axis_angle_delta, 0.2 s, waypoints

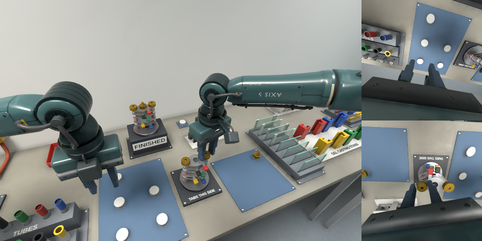R 463 -79 120, -1 1 -100, -58 81 1, 31. L 338 172 157, 0 0 -100, 35 -94 0, 36. Base. Head 0 37. Camera 116 -1 505, 80 0 -60, -1 -100 0

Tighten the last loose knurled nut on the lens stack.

right position: 0.0 0.1 0.0; rotation: 0.00 -0.02 1.00 31.0
left position: -0.1 0.0 -0.1
base: 0.0 0.0 0.0
